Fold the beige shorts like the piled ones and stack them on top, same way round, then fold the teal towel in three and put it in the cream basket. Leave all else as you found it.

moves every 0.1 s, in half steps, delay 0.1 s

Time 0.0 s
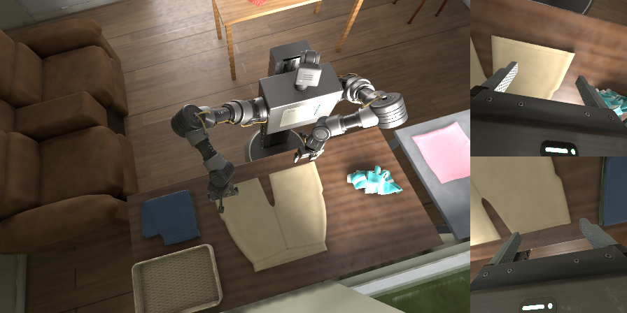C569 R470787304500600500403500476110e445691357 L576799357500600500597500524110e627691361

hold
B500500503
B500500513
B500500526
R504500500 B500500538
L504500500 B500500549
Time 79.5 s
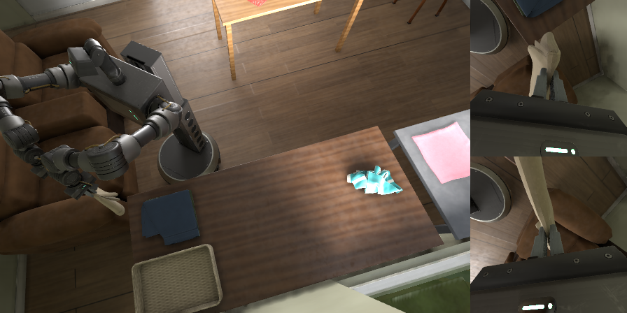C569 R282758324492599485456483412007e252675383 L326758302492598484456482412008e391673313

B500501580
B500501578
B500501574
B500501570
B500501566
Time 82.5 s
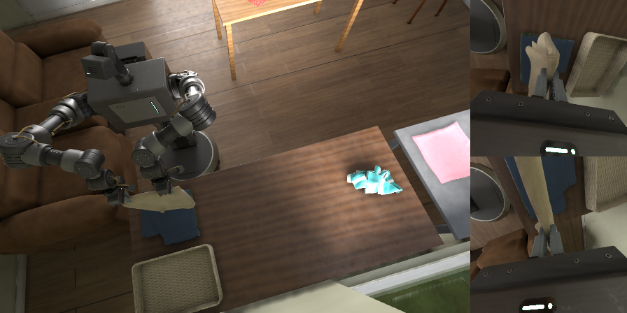C569 R365758296503598483519483403007e305675324 L413758305503598483519482403008e458673355

hold
hold
hold
hold
hold
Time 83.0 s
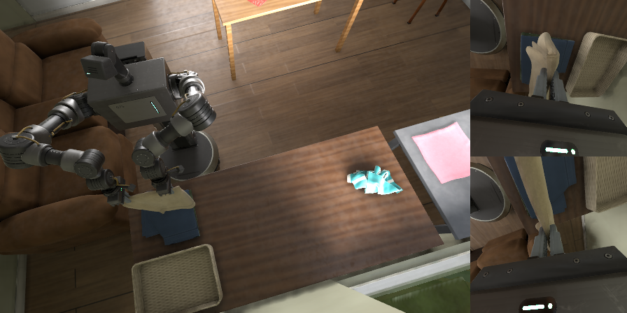C569 R365758296503598483519483403007e305675324 L413758305503598483519482403008e458673355

hold
hold
hold
hold
hold
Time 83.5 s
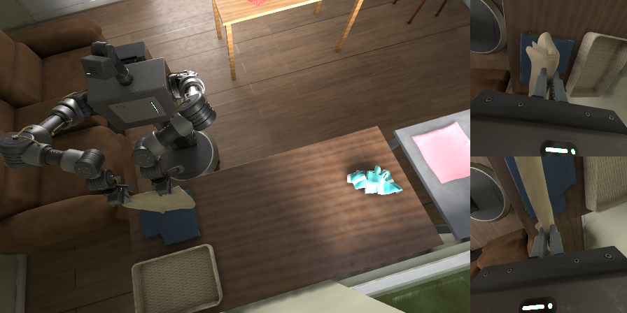C569 R365758296503598483519483403007e305675324 L413758305503598483519482403008e458673355

R500498496 L500498496
R498498488 L497498490498498499500
R497500480498498499500 L498500484
R498500473496498498500 L497500480498498499500
R498500469496498500500 L496500473496498498500
R498500462496498500500 L496498468494498498500
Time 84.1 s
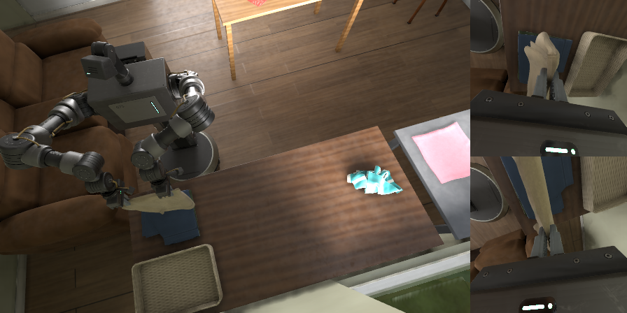C569 R365758292504598482520481404007e305675324 L413758302503598482520481404008e456673353

R499500459494496498500 L497498464494496500500
R499500454494496498500 L499500461494496500500
R499500454494496500500 L499502461494496498500
R502502453494496500500 L499502459494496498500
R502502453494496500500 L501500460494496498500
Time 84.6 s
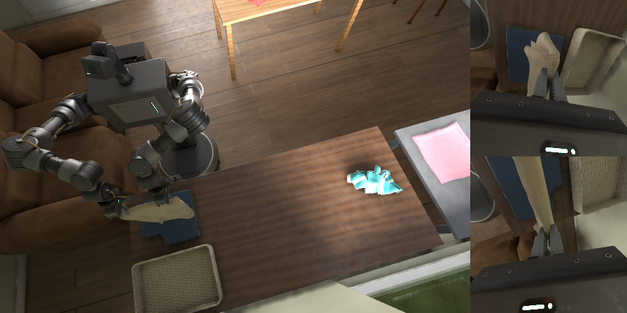C569 R365758280505597478523477405007e307678322 L412758292506597477523477405008e450676350

R504502454494496498500 L504500458494496500500
R505500455494496498500 L506502459494496500500
R507502455494498500500 L506504459494496498500
R509504456492498499500e520508497 L508502460494496498500
R512504455492498499500e520508497 L511502457494498498500
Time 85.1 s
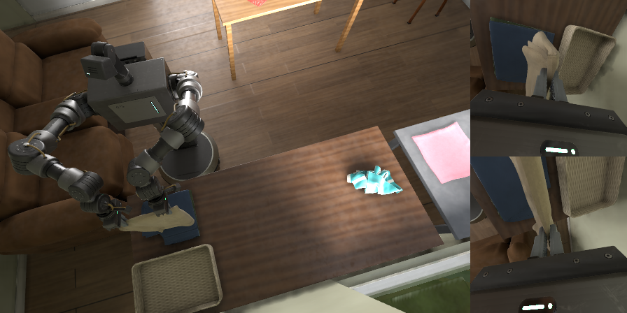C569 R366759268507596474525473407007e311681320 L413759281508596473525472407008e445680347

R511504451493498497500e526514493 L514506454494498500500
R514508450494498498500 L513508451492500499500
R515512448494500500500 L515512448493500497500
R517514448492500499500 L515514446493500497500
R512516453492500499500 L515516452e479524487
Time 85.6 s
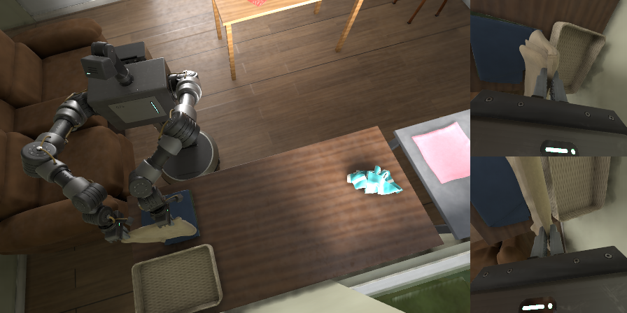C569 R369761256509595469526468409007e318685319 L416761269509595469526468409008e442684344

R509520463493500497500 L511518463494500500500e487520488
R507524477493500497500 L505522476492500499500e499518491
R502528490 L504528491493500497500e507516494
R500534500494500500500 L501534503493500497500e515514495
R498538510494500500500 L498538510e519512497
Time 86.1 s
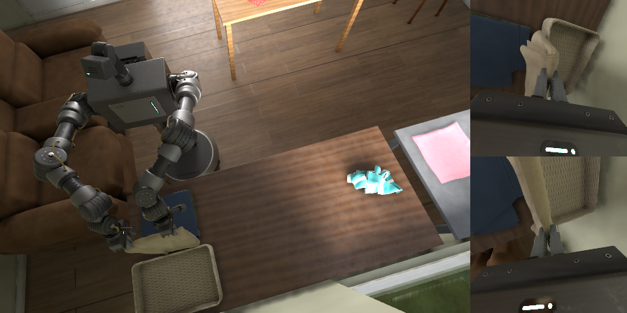C569 R372767248510593464525463411007e322692317 L419767261510593464525463411008e439690341

R495538517493500497500 L495538517494498500500
R492534525494500498500 L492536525494498500500
R490534530494500498500 L490532530494500498500
R491532533494500498500 L491532533494500498500
R492532531494500498500 L492532531494500500500
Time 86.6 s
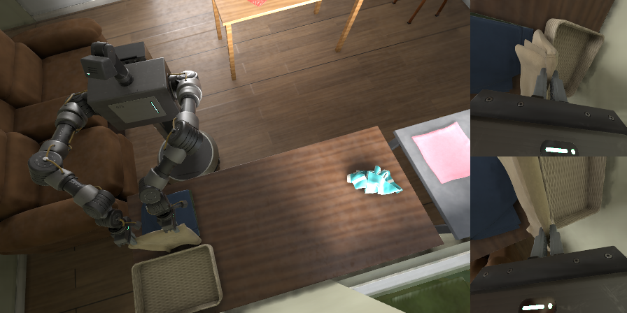C569 R370778253512590459524457413007e313696314 L417778266512590459525457413008e445693340

R493532527494500500500 L493532527494500500500
R493530523494500500500 L494530526494500498500
R494528521 L494528521
R495522517496500498500e492504499 L495522517496500498500
R496516516 L497516514
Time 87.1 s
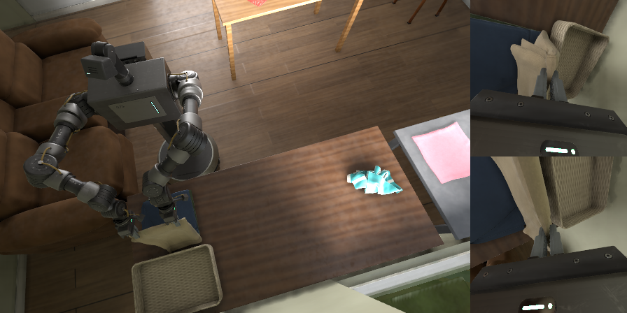C569 R368786259512588455524453415007e309698313 L415786273513588455524453415008e447696339

R497512512 L497512512498500499500
R497508507498500499500 L499508508498500499500
R498504504
L499502502
hold
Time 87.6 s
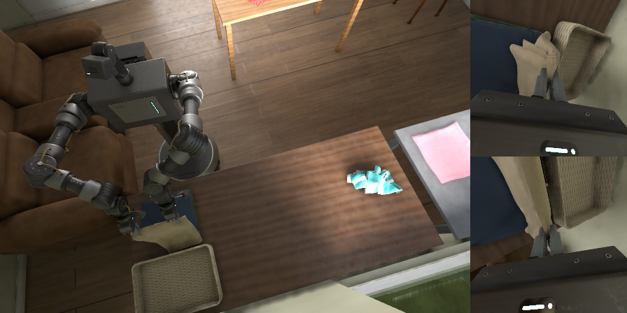C569 R368789261513587453523451416007e308699313 L415788274513588454524452416008e448697339

hold
hold
hold
hold
hold
R500500496 L502500494498500499500
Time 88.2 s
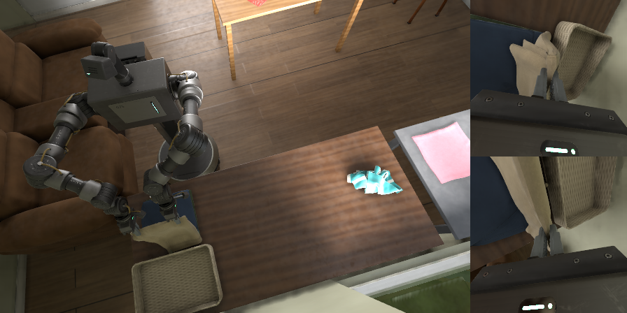C569 R368789261513588453523452416007e308699313 L415789275513588454524452416008e448697339

R502502490 L505500489
R504504484497500501500 L506504485498500499500
R504508484496498500500 L504508484
R504512491 L504512491496500500500e507520494
R502516496496500498500 L502514496494500500500e511524494
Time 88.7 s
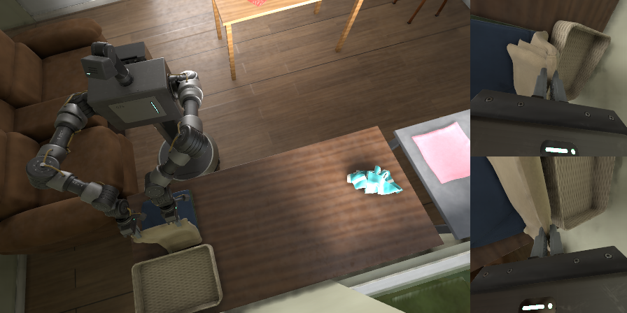C569 R369790258513587452524450417007e309700312 L416790271513587453524451416008e447698338

R498516506494500498500 L500518506494500498500
R496516516494500498500 L496516516494500498500
R492512525494500498500 L491512527
R489508532 L489508532496500498500
R489506537496500500500 L490506535494500498500
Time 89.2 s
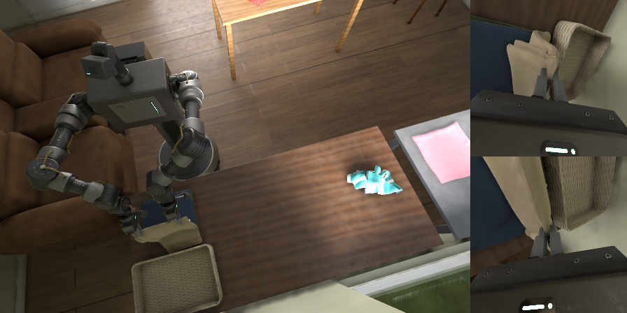C569 R368794261515585449523447419007e307703311 L415794275514585449523447418008e449702337

R490506535494500500500 L490508535494500500500
R491508533494500498500e493496501 L493508534494500500500
R492510531494500498500 L494510532496500498500
R490512530 L492512531496500498500
R490514530496500500500 L490514530494500498500
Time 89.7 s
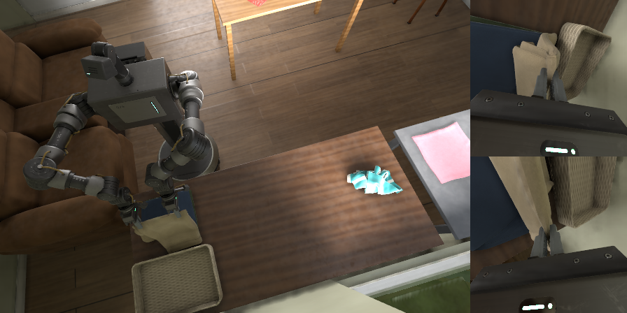C569 R365796271516582445522443421007e304703311 L412797284515582445522443421008e448703337

R490516530494500500500 L492516531494500498500e483504495
R492516529494500498500 L492516529496500498500e480502496
R493516527496500498500 L493516527496500498500
R491518529496500498500 L493518527494500498500
R491520529496500500500e502522494 L493518527
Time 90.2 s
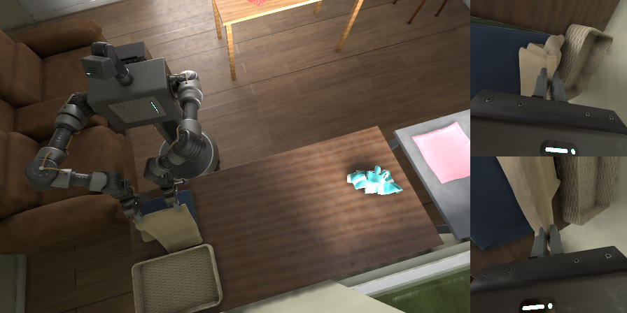C569 R363800278516580442522439424007e304705311 L410801291516580442521439423008e445704336

R491520527496500500500e495536491 L491520527496500498500
R494522526496500498500e497536492 L491520527496500498500
R492522525496500498500e504524495 L491522527496500498500
R491522527496500498500 L493522527496500498500
R493522527496500500500 L493522527494500498500
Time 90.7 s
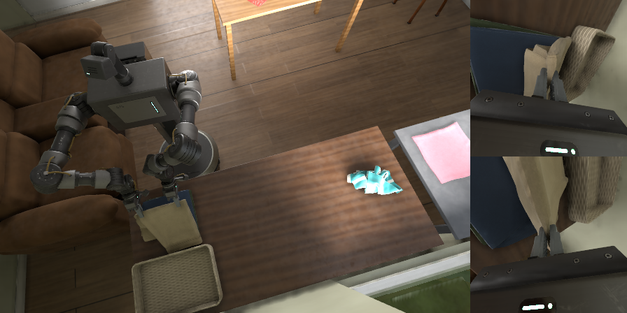C569 R361806285517577439521436426007e305712309 L408806298517577438520436426008e438709334

R494522526496500500500 L494522526e463514496
R493522523496500498500 L493522523496500498500e460512497
R492524525496500498500e506534496 L493522523496498498500e462516498
R492524525496500498500e504546495 L494524526496498498500e463524496
R493522523496500498500e508540497 L494524526496500498500e467526495
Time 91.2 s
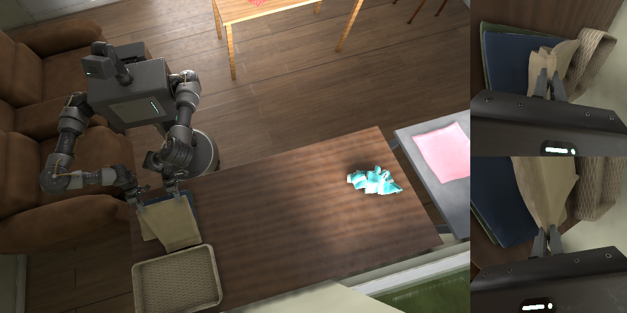C569 R359812291518575436521434428007e307717308 L407812304518575436520434428008e431712334

R493524523496500498500 L494524526496500498500e468524498
R495524524496500500500 L495524524496500498500e466526499
R495524524496500500500 L493524523496500498500
R493524523 L495524524496500498500
R493526523496500498500e535522503 L495526524
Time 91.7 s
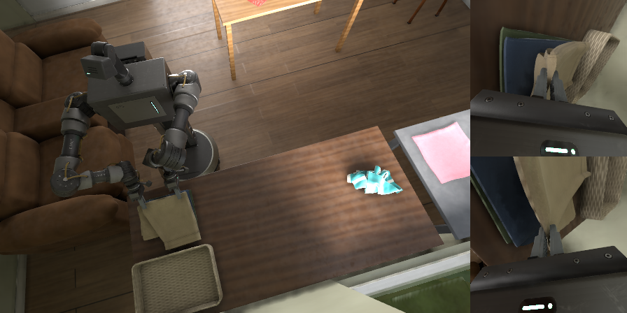C569 R358819297519573434520431430007e312727308 L405819311519572434519431430008e420721333

R494524521e538516507 L493524523498500499500
R494522519 L494522521498500499500
R494518519498502499500 L494518519496500498500
R492518519 L495518517
R497514514497500501500e533516505 L497514514
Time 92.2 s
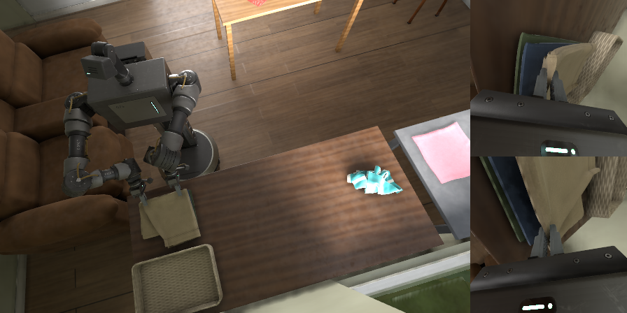C569 R356824302519571433519430431007e319731309 L403824315519571432519430432008e414727334

R498512510e533506505 L499512513
R499508508e534498507 L499508508498500499500
R498506506e528494505 L497506507
Re514496503 L498502504
R499500502
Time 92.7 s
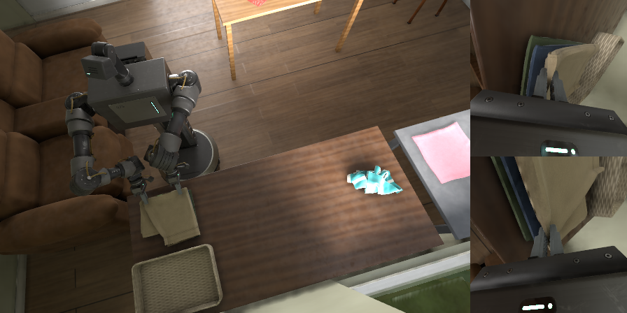C569 R356827304519571432520429432007e327733311 L403827317519570432519429432008e410731335

hold
hold
hold
R499500502501500498512 L500500500500500500511
hold
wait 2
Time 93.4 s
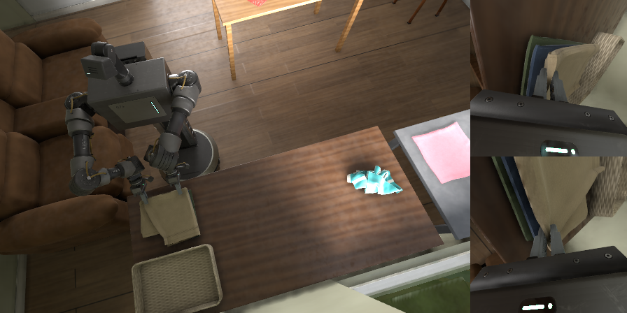C569 R355827304519571432519430432016e326733311 L403827317519570432519429432013e410731335

R500498500497500501510 L501498503499500502510e495496502
Le493494501
R501498503500500500506 L499498502500500500506
R499498502 L499498502
R499498502 L499496502
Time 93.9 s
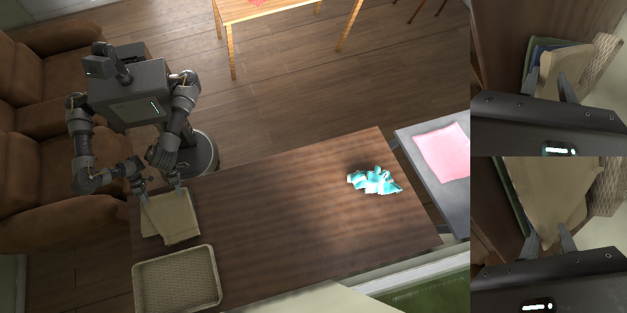C569 R355827305519570432519429432035e328733311 L403827318519570431519429432035e409730335

R499498502
hold
hold
hold
B499500500
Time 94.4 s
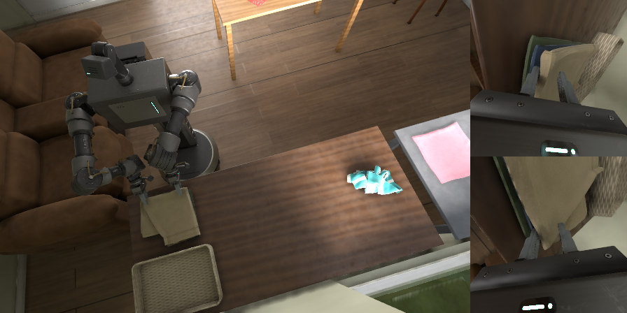C569 R355826305519571432519429432035e328733311 L403826318519570432519429432035e409730335

B491500500
L499500502 B476500500
B461500501
B451500501
B448500501
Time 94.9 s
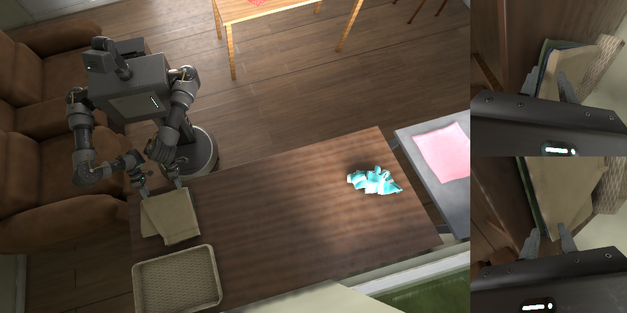C569 R353826319519571432519429432035e326733326 L400827332519571432519429432035e406730350

B452500501
B462500501
B477500500
hold
hold
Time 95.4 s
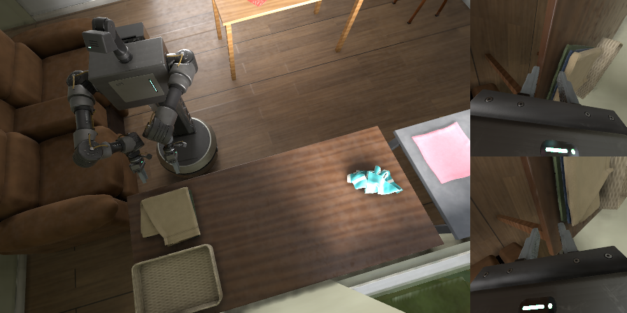C569 R350826336519570432519429432035e323733342 L397826350519570431519429433035e403730366

hold
hold
hold
hold
hold
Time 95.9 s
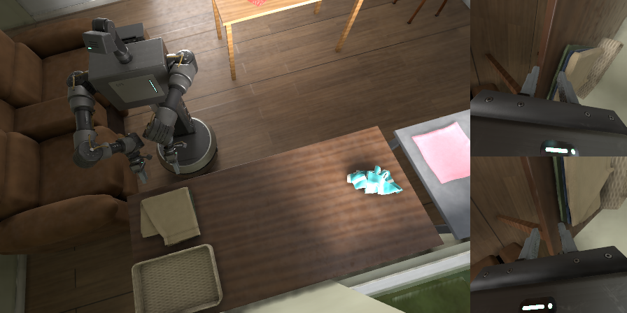C569 R350826336519571432519429432035e323733342 L397826349519570431519429432035e403730366

hold
R504496502e512492503 L503496497503504499500
R509490506502500501503e519480506 L507492494505508498503
R513484510e531474508 L511486489508514497500
R517482511502498501500e532470511 L515486484512518496504
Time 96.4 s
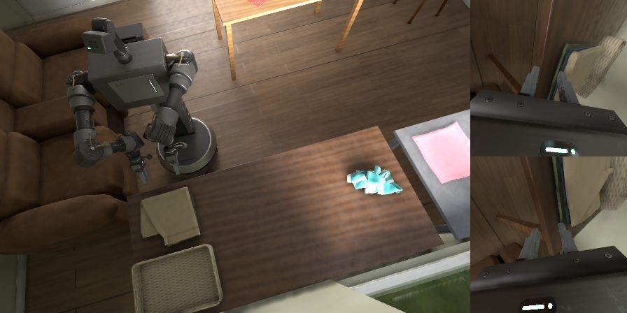C569 R351825336519571432519430432035e325731342 L398826348517572433516430430035e406728365

R521478513504498502500e529468509 L516482481516524493500
R523476513506498502500e520466508 L520478478518528492500e627464495
R524472516506498502500e527456513 L520476478520532493500e652482503
R526470515504498502504e536446519 L525472476520534493503e652482514
R527472518504498500500e528454516 L529476477520534493500
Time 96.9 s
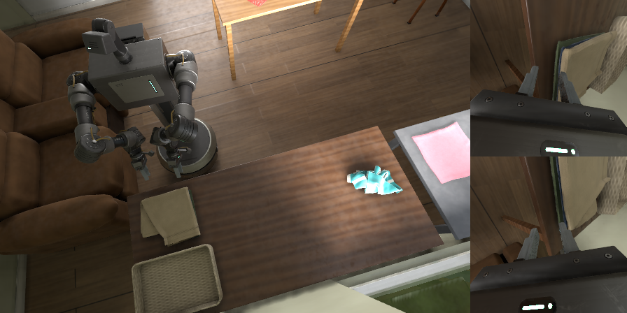C569 R356819339519574435522432429042e332722345 L402820342507581441494442419042e432720363

R526474517506498500500e516462513 L526476478520534493500
R521476517506498502500e508468507 L522478479520534493500
R519478516506498502500e506472507 L523480479517534494503
R522478515504496502500e506474507 L526482478512536498500
R523480518504496502503 L527486481506538500500
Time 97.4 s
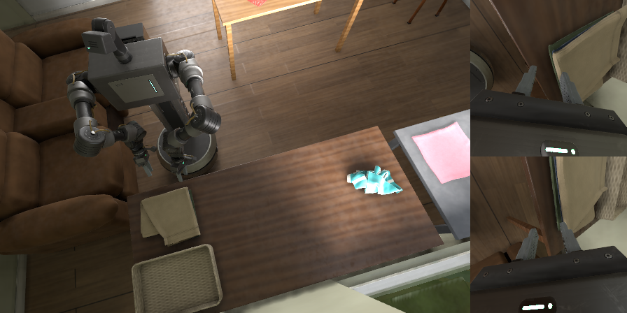C569 R362813344520577439524436427042e337712348 L409815337497589455465457417045e457713370

R522478515504496502500 L527482481503540503500
R521480517504496502500 L525482480503540503500
R517482516504496502500 L525484482502540505500
R519482516506494502500 L525484480502540505500e559516535
R519482516506494502500 L526484483503538503500e552518532
